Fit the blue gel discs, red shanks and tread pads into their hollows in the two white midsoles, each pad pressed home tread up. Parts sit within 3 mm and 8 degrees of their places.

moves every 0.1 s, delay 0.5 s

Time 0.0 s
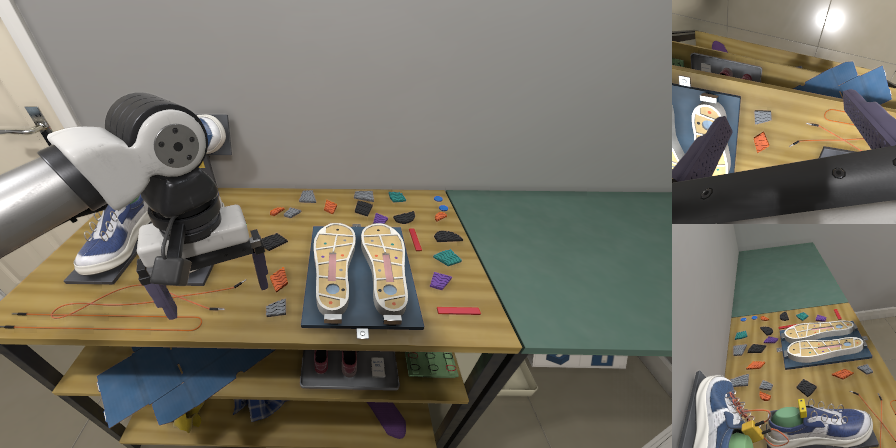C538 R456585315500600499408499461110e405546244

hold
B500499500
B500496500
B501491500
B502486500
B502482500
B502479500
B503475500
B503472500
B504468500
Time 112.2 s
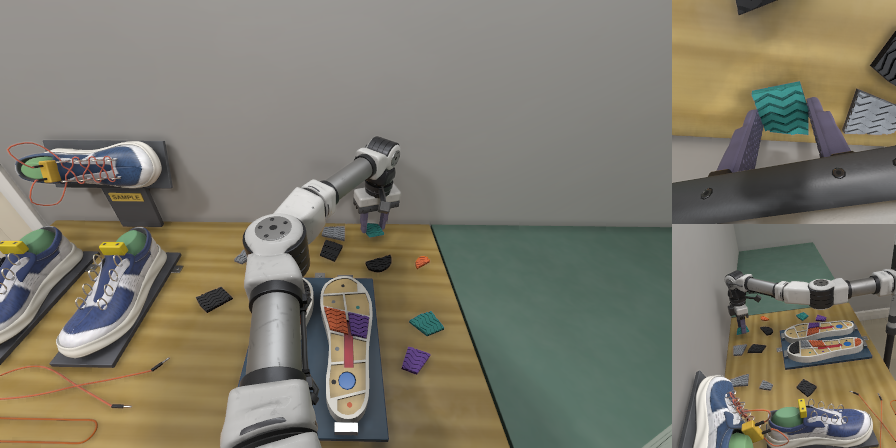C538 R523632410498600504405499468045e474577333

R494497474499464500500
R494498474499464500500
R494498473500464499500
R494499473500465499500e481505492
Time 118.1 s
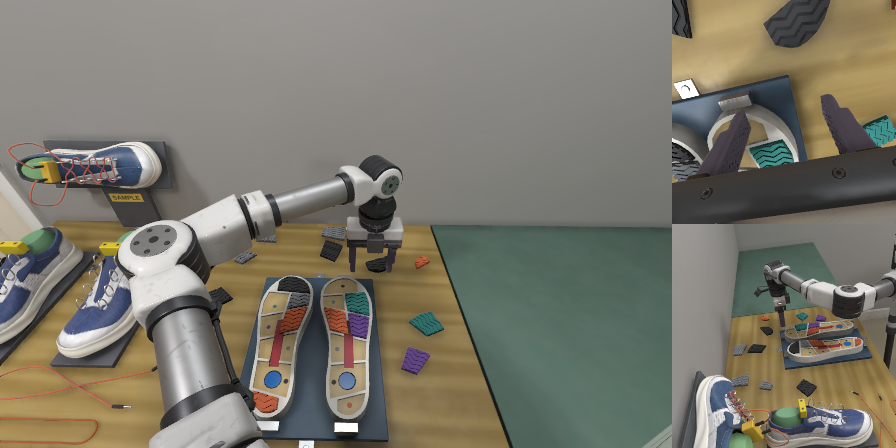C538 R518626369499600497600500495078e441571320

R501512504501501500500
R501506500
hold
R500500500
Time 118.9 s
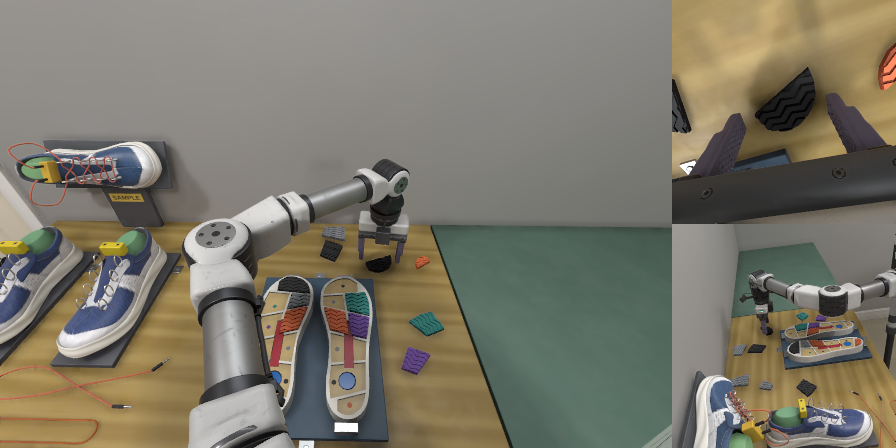C538 R525636385499600499599501485080e456576328

R500506500
R500507500
R500507500
R500505500
R500503500
hold
R500501500500500500483
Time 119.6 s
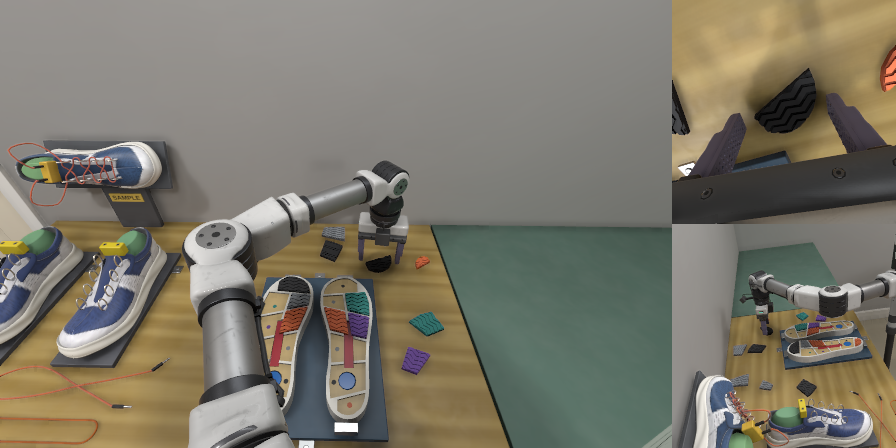C538 R525637385499600499599501485080e456577328

hold
hold
hold
hold
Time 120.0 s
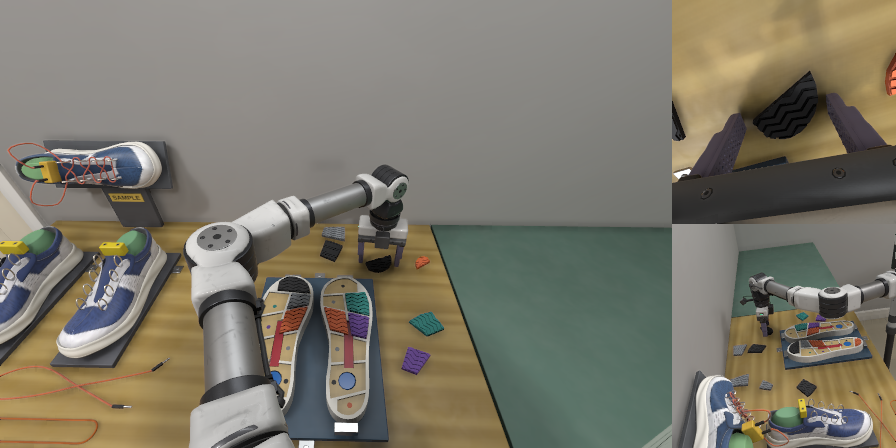C538 R525640385499600499599501485080e456578328

hold
R500500500500500500497
hold
hold
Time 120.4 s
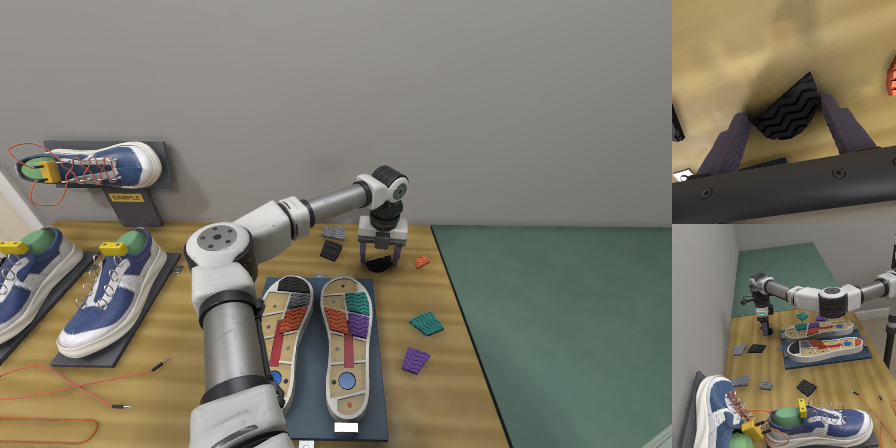C538 R525640385499600499599501485067e456578328

hold
R500494500
R499486499500503500500
R497478496500512500500
R495474494500522500500
R493476492500530500500
R491482490500534500500
R491487490500536500500
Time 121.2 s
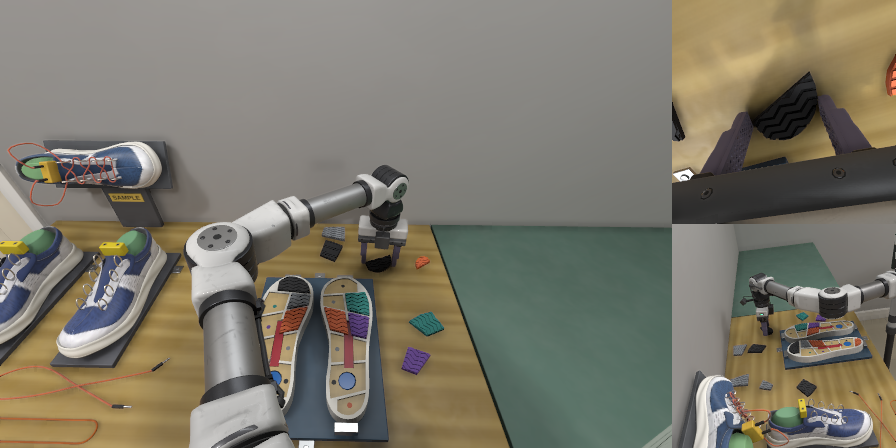C538 R525639385499600499599501485066e456577328

R491491490499536500500
R492494490499536500500
R492495490500536500500e490503495
R492496490500536500500
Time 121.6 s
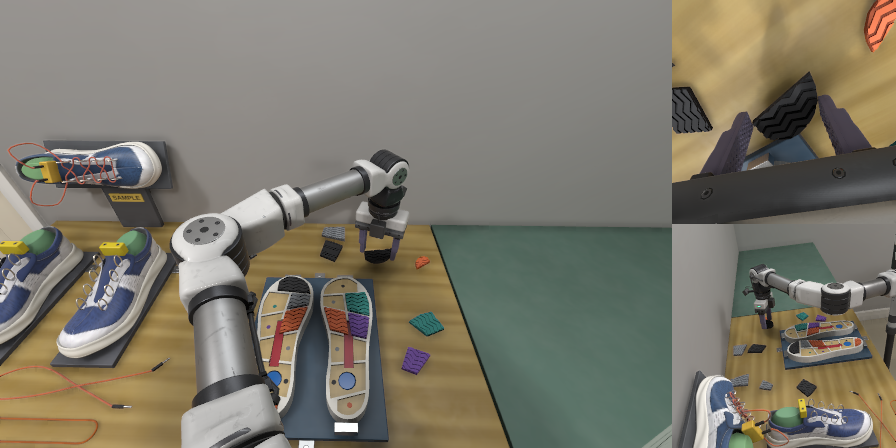C538 R523629383499600500590500456066e453572327

R491498490500536500500
R491498490500536500500
R491499490499536500500
R492500490499536500500
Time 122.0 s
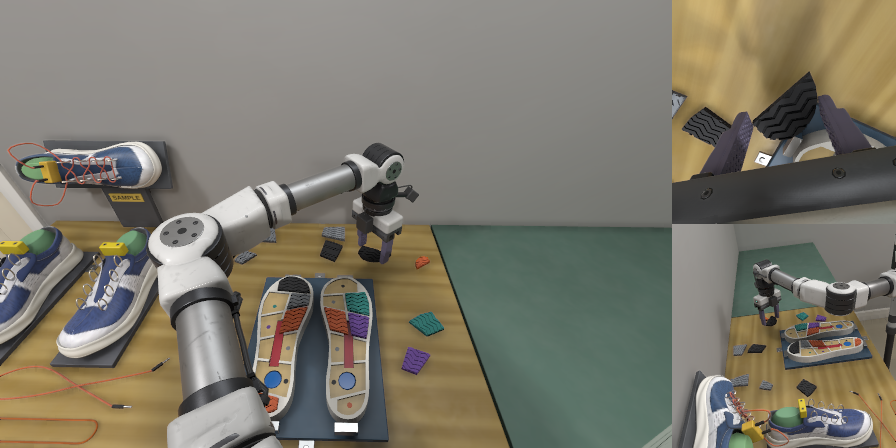C538 R519624379500600499554500416066e448571324

R491500490500536500500
R491500490500536500500
R491500491500535500500
R492500490500536500500
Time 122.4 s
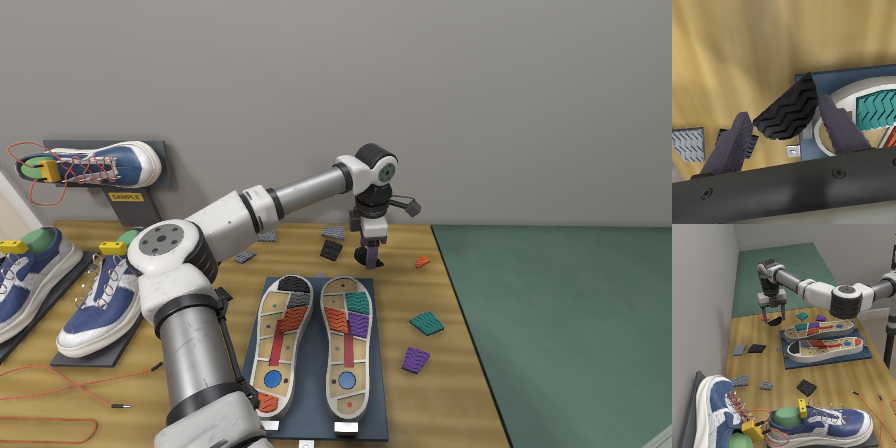C538 R515623374500600500502500400066e442571321

R491501490500536500500
R491501490499536500500
R492502490499536500500
R492502490500536500500e492507494
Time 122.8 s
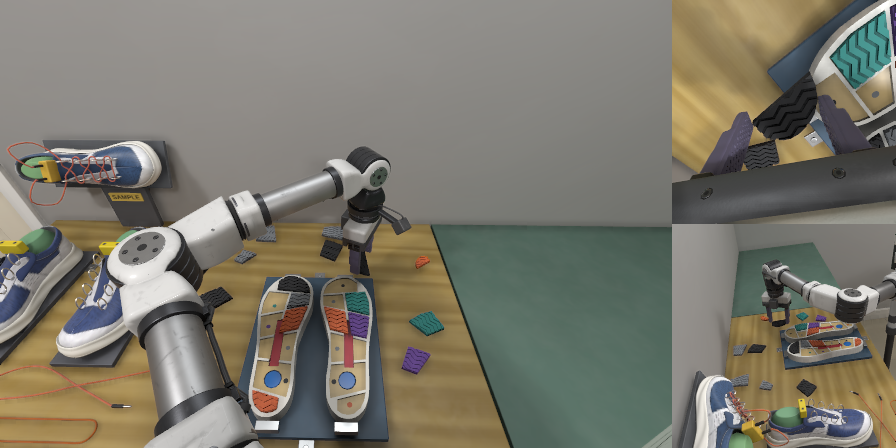C538 R511623370500600499450499413066e438572318

R491502490500536500500
R491503490500535500500
R492505491500534500500
R493505492500530500500
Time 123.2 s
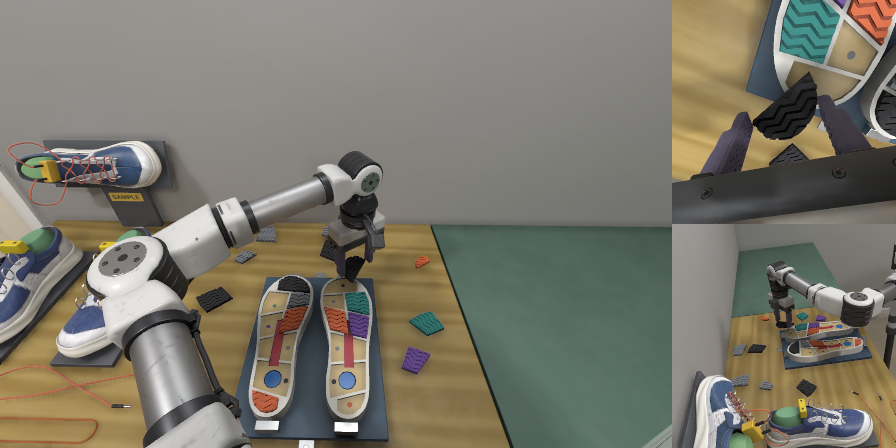C538 R507623366500600499412499452066e433574315

R495505493500524500500
R496506496500516500500
R498507498500509500500
R499505499500504500500
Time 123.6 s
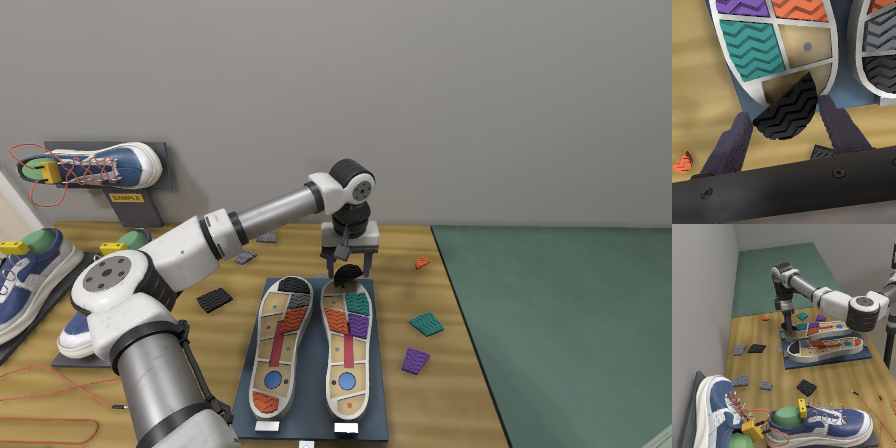C538 R503625361500600499400500504066e429577312

hold
hold
R500502500
R500504500500501501500
